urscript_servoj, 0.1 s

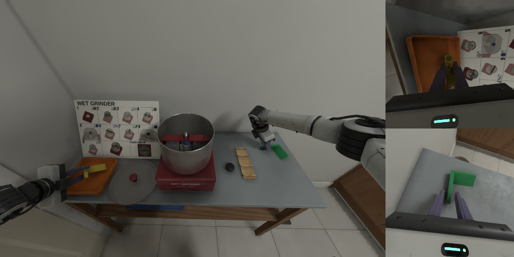R joints 77 41 -102 59 -117 80 -63, 560 -489 33, 0 -50 -87, -100 0 0, 32. L joints 15 77 -44 105 -149 26 141, 529 417 53, 74 -7 -67, 67 -4 74, 23. Torso joints 363. Base. Camera 153 -13 580, 74 -11 -66, -15 -99 0
servoj([1.3491, 0.7154, -1.7732, 1.0274, -2.0373, 1.3951, -1.1052]) # right
rq_move(192) # right
servoj([0.2645, 1.3458, -0.7728, 1.8406, -2.6037, 0.4475, 2.4629]) # left
rq_move(209) # left
set_torso([0.363])
set_base([0.000, 0.000, 0.0000])

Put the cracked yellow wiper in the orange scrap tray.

servoj([1.3235, 0.7104, -1.7756, 0.9948, -2.0438, 1.3567, -1.1100]) # right
servoj([0.2654, 1.3426, -0.7737, 1.8380, -2.6022, 0.4485, 2.4598]) # left
rq_move(187) # left
set_base([0.000, 0.000, 0.0001])
